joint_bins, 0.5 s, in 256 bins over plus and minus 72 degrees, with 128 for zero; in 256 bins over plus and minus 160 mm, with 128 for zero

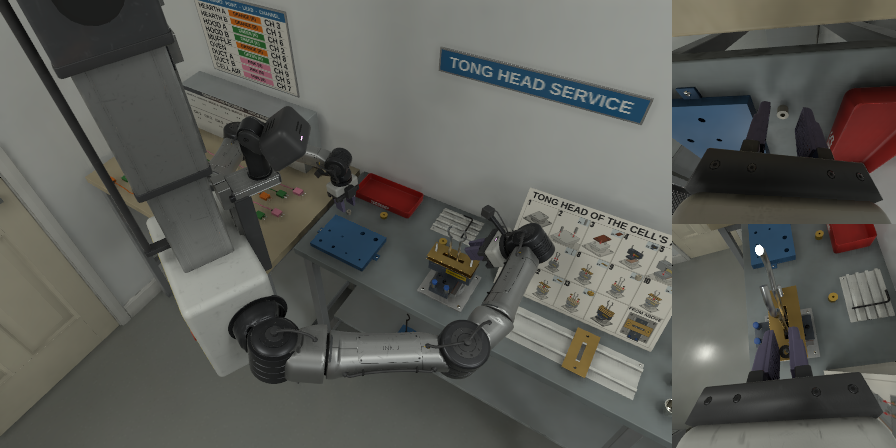R joints 80 32 -74 60 -53 92 -86, 617 -169 195, -33 69 -64, 90 43 0, 15. L joints 69 59 -84 106 -101 78 -31, 488 305 39, 2 -9 -100, 98 20 0, 34. Torso joints 331. Base. Camera -13 -735 1215, 27 62 -74, 87 -48 -8

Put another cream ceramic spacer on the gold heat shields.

127 128 128 128 127 127 127 0 128 128 128 128 128 128 128 91 128 128 128 128
